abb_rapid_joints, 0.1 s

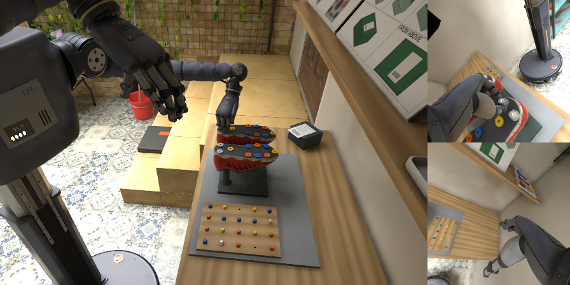R joints 120 10 -78 101 -95 102 -91, 437 55 613, 0 0 -100, 100 0 0, 96, tips 15 -12 123, 21 106 124, 4 106 125, -13 107 122, -28 104 102. L joints -4 62 15 71 95 -103 -107, 346 556 219, 0 1 -100, -3 100 1, 5, tips 17 -31 125, 16 -57 125, 7 -45 63, -10 -43 56, -22 -41 51. Torso joints 874. Base. Camera 718 -269 843, -35 71 -61, 89 45 0
T_ROB_R: MoveAbsJ [119.9,10.1,-77.5,100.5,-95.0,102.3,-90.9], vmax, fine, tool0;
T_ROB_R: g_MoveTo 96.0;
T_ROB_R: Set_thumb [14.9,-12.0,123.1];
T_ROB_R: Set_index [21.1,105.6,124.2];
T_ROB_R: Set_middle [3.9,106.3,125.3];
T_ROB_R: Set_ring [-12.6,106.7,121.6];
T_ROB_R: Set_little [-28.2,104.4,102.2];
T_ROB_L: MoveAbsJ [-3.6,62.2,14.6,71.4,94.8,-102.7,-107.2], vmax, fine, tool0;
T_ROB_L: g_MoveTo 5.1;
T_ROB_L: Set_thumb [17.2,-31.2,124.8];
T_ROB_L: Set_index [16.4,-57.1,125.0];
T_ROB_L: Set_middle [6.6,-45.3,63.2];
T_ROB_L: Set_ring [-10.0,-42.7,56.2];
T_ROB_L: Set_little [-21.8,-41.5,51.1];
Set_torso [874.2];
Set_base [0.0,0.0,0.0];

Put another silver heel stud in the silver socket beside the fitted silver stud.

T_ROB_L: MoveAbsJ [0.8,66.7,4.1,69.0,99.2,-103.5,-115.5], vmax, fine, tool0;
T_ROB_L: g_MoveTo 0.0;
T_ROB_L: Set_thumb [17.1,-44.3,121.2];
T_ROB_L: Set_index [17.4,-49.1,122.9];
T_ROB_L: Set_middle [6.6,-45.4,63.1];
T_ROB_L: Set_ring [-10.2,-43.2,56.5];
T_ROB_L: Set_little [-21.5,-41.5,51.1];
